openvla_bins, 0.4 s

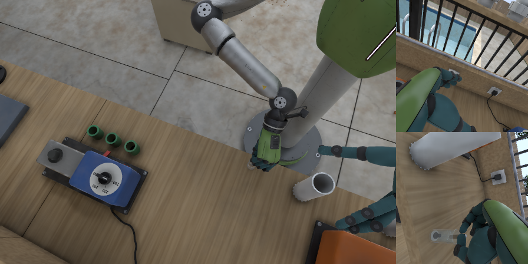R 185 94 792, -40 44 81, 17 90 -40, 0, tips 18 36 106, 19 53 108, 7 44 68, -10 41 60, -21 40 54. L 219 86 392, -80 26 55, -8 -94 32, 96, tips 15 12 123, 21 -106 124, 4 -106 125, -13 -107 122, -28 -104 102. Camera 855, -7 -36 -93

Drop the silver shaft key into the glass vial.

128 127 127 128 128 128 0 128 125 129 128 131 129 128 128 128 128 128 128 128 128 128 128 128 128 128 128 128 255 128 128 128 128 128 128 128 128 128 128 128 128 128 128 128
